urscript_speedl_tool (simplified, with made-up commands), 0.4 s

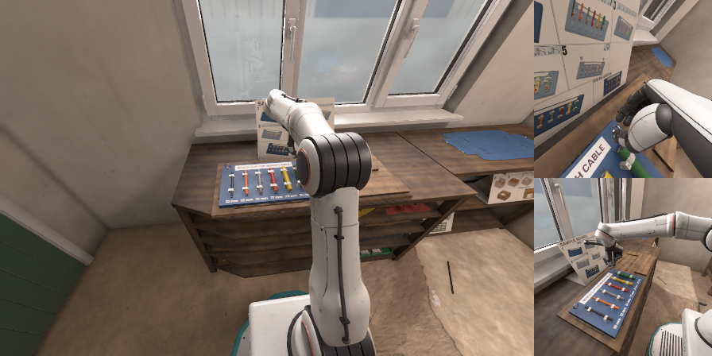R 152 488 714, 1 100 -1, 91 -1 42, 18, tips 21 46 176, 30 85 178, 6 86 178, -14 57 94, -30 56 85. Base. Head -7 42. Camera 578, 0 67 74, 100 0 0

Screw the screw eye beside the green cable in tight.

speedl(in_tool([-0.003, -0.010, 0.002, 0.01, -0.01, -1.49]), a=5)
rq_move(221)
set_thumb([0.000, 0.000, 0.000])
set_index([0.000, 0.000, 0.000])
set_middle([0.000, 0.000, 0.000])
set_ring([0.000, 0.000, 0.000])
set_little([0.000, 0.000, 0.000])
set_base([0.000, 0.000, 0.000])
set_head([0.00, 0.00])
